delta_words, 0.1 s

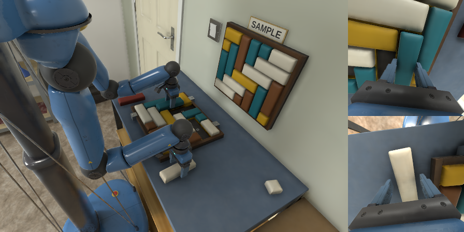R 47 708 479, 0 100 0, -54 -1 84, 72. L 5 682 886, -3 99 12, -46 -12 88, 48. Base. Camera 741, 3 66 75, 100 -4 0

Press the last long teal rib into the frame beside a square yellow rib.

R left 1 tipaway 0 close 40 L left 1 down 4 near 1 tipleft 1 open 15 B500500500
